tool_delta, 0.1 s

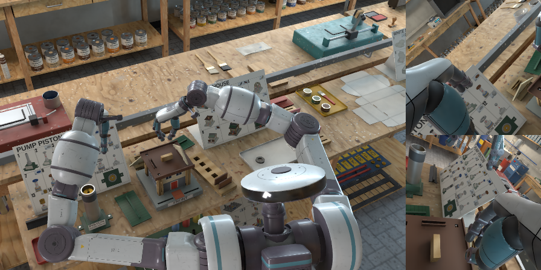R -125 1222 1383, -6 100 -3, -100 -6 6, 9, tips 21 43 153, 34 73 154, 9 73 155. L -362 1146 1282, 0 100 0, 16 0 -99, 119, tips 22 14 152, 30 -130 154, 6 -130 154. Camera 1449, 2 66 75, 100 -3 0

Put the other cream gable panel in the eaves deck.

R491520508499498519499t500500500i500500500m500499499 L500499500
